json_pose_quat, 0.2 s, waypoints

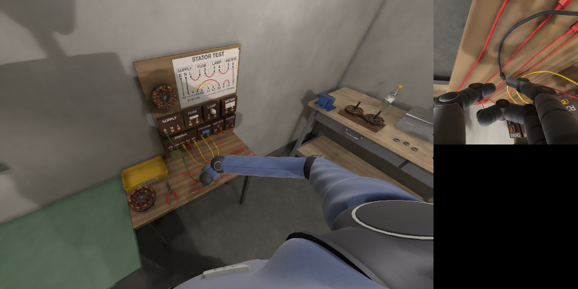R 725 -219 66, 64 -33 -70, 67 69 29, 0, tips 0 -31 170, 15 8 177, -15 -25 120. Base. Head -20 45. Camera 130 -34 931, 66 -23 -71, -34 -94 0
{"arm": {"position": [0.725, -0.219, 0.066], "rotation": [0.389, 0.395, 0.832, -0.012], "gripper": 0.000, "thumb": [0.000, -0.031, 0.170], "index": [0.015, 0.008, 0.177], "middle": [-0.015, -0.025, 0.120]}, "base": [0.000, 0.000, 0.000], "head": [-0.342, 0.792]}

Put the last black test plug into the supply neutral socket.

{"arm": {"position": [0.758, -0.232, 0.055], "rotation": [0.383, 0.400, 0.832, -0.014], "index": [0.015, 0.009, 0.176]}, "base": [0.000, 0.000, -0.001]}
